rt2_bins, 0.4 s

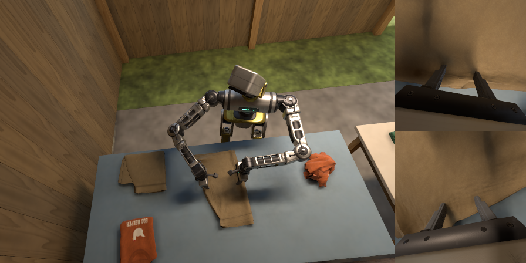R 473 -213 22, -5 20 -98, 98 22 0, 65. L 424 -28 24, 5 -20 -98, -98 -21 0, 65. Base. Camera 943 -115 1426, -50 -13 -85, -14 99 -6

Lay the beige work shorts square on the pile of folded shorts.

0 128 128 126 128 128 128 104 128 128 126 128 128 128 105 128 128 128
